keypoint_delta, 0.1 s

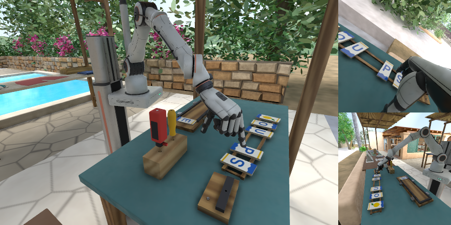R 196 343 552, -1 100 1, 76 1 -64, 98, tips 21 -16 175, 22 145 177, 9 61 105, -14 57 93, -31 55 84. Base. Camera 419, -1 39 92, 100 4 0

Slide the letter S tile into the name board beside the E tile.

R524499454509503498498499499t500500500i500503499m500500500r500500500l500500500 B500500500
